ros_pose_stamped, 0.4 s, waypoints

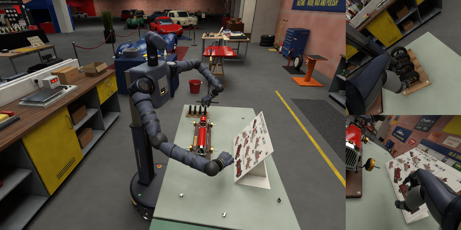R 619 -230 88, 15 50 -85, 27 81 53, 35, tips 15 13 124, 14 81 126, 6 43 74, -10 40 66, -22 39 59. L 319 427 93, -3 11 -99, 97 24 0, 13, tips 15 -27 124, 16 -67 125, 6 -44 75, -10 -40 66, -22 -39 59. Base. Camera 700 -1112 892, -37 79 -49, 91 41 -3
right_pose: {position: {x: 0.6188, y: -0.2305, z: 0.0882}, orientation: {x: 0.150, y: 0.950, z: 0.271, w: 0.035}}
right_gripper: {position: 0.0346}
right_thumb: {thumb_x: 0.0146, thumb_y: 0.0126, thumb_z: 0.1242}
right_index: {index_x: 0.0145, index_y: 0.0809, index_z: 0.1259}
right_middle: {middle_x: 0.0064, middle_y: 0.0434, middle_z: 0.0740}
right_ring: {ring_x: -0.0098, ring_y: 0.0405, ring_z: 0.0662}
right_little: {little_x: -0.0217, little_y: 0.0393, little_z: 0.0593}
left_pose: {position: {x: 0.3195, y: 0.4266, z: 0.0927}, orientation: {x: -0.615, y: -0.787, z: -0.033, w: 0.045}}
left_gripper: {position: 0.0135}
left_thumb: {thumb_x: 0.0152, thumb_y: -0.0269, thumb_z: 0.1239}
left_index: {index_x: 0.0155, index_y: -0.0672, index_z: 0.1253}
left_middle: {middle_x: 0.0064, middle_y: -0.0436, middle_z: 0.0746}
left_ring: {ring_x: -0.0098, ring_y: -0.0403, ring_z: 0.0662}
left_little: {little_x: -0.0216, little_y: -0.0389, little_z: 0.0594}
base: {forward: 0.0000, left: 0.0000, turn_left: 0.000}

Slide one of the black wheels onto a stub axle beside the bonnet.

right_pose: {position: {x: 0.6188, y: -0.2304, z: 0.0881}, orientation: {x: 0.148, y: 0.950, z: 0.273, w: 0.033}}
right_gripper: {position: 0.0353}
right_thumb: {thumb_x: 0.0146, thumb_y: 0.0127, thumb_z: 0.1243}
right_index: {index_x: 0.0145, index_y: 0.0811, index_z: 0.1259}
right_middle: {middle_x: 0.0064, middle_y: 0.0434, middle_z: 0.0741}
right_ring: {ring_x: -0.0099, ring_y: 0.0408, ring_z: 0.0655}
right_little: {little_x: -0.0211, little_y: 0.0396, little_z: 0.0587}
left_pose: {position: {x: 0.3188, y: 0.4281, z: 0.0786}, orientation: {x: -0.613, y: -0.789, z: -0.032, w: 0.046}}
left_gripper: {position: 0.0131}
left_thumb: {thumb_x: 0.0152, thumb_y: -0.0266, thumb_z: 0.1240}
left_index: {index_x: 0.0148, index_y: -0.0678, index_z: 0.1257}
left_middle: {middle_x: 0.0064, middle_y: -0.0437, middle_z: 0.0739}
left_ring: {ring_x: -0.0098, ring_y: -0.0395, ring_z: 0.0658}
left_little: {little_x: -0.0216, little_y: -0.0394, little_z: 0.0593}
base: {forward: 0.0002, left: 0.0000, turn_left: -0.001}
